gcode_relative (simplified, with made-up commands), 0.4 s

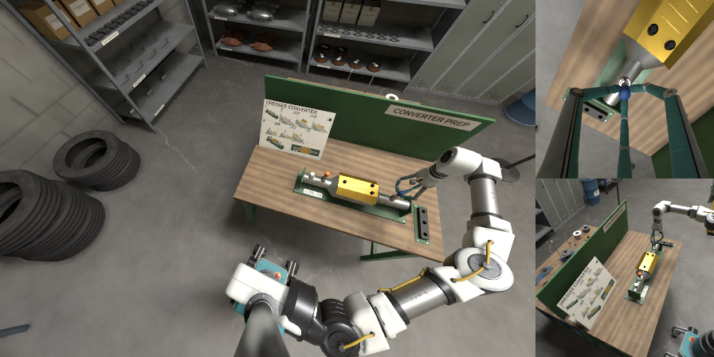R 670 -435 181, -1 0 -100, 98 20 0, 18, tips 0 -15 200, 13 8 199, -14 7 200. Base. Camera 98 16 991, 41 19 -89, 41 -91 -1

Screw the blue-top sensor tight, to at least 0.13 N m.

G91 G1 X-0.8 Y0.2 Z-2.0 A-0.1 B0.1 C9.1 S16.6
M100 (thumb) 0.0 -14.2 4.0
M100 (index) 14.4 7.0 4.9
M100 (middle) -13.2 9.4 5.2
